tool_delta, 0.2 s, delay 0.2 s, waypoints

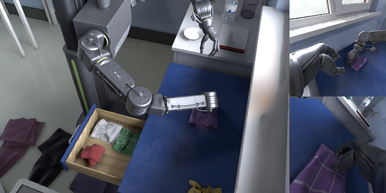R 258 1090 827, 0 100 0, 36 0 93, 27, tips 13 20 105, 18 59 105, 3 59 105, -10 60 102, -23 61 92. L 257 883 989, -31 82 -49, -80 5 60, 29, tips 13 -18 105, 18 -60 105, 3 -60 105, -11 -60 102, -23 -62 92. Base. Camera 1217, -2 77 64, 100 3 0

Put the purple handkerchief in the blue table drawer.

R500500503500500499501t500500499i500500500m500499500r500500500l500500500 L500500500500500500501t500500500m500499500l500500500 B500500500
